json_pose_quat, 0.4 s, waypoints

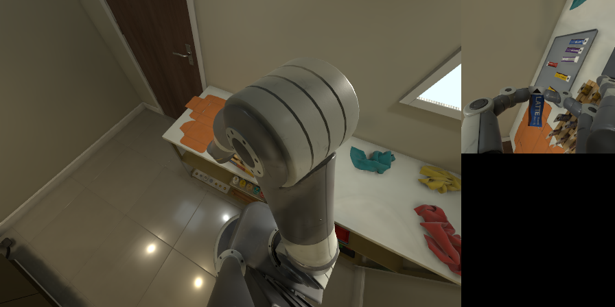R 482 244 1073, 85 -32 -43, -52 -32 -79, 23, tips 0 -26 158, 30 113 165, 0 20 160, -30 114 166. Base. Camera 1 184 1659, 45 21 -87, 41 -91 0
{"arm": {"position": [0.482, 0.244, 1.073], "rotation": [0.186, -0.639, 0.553, -0.502], "gripper": 0.023, "thumb": [0.000, -0.026, 0.158], "index": [0.030, 0.113, 0.165], "middle": [0.000, 0.020, 0.160], "ring": [-0.030, 0.114, 0.166]}, "base": [0.000, 0.000, 0.000]}

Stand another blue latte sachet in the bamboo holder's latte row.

{"arm": {"position": [0.439, 0.290, 1.053], "rotation": [0.029, -0.735, 0.251, -0.629], "gripper": 0.020, "thumb": [0.000, -0.025, 0.158], "middle": [0.000, 0.018, 0.160], "ring": [-0.030, 0.113, 0.166]}}
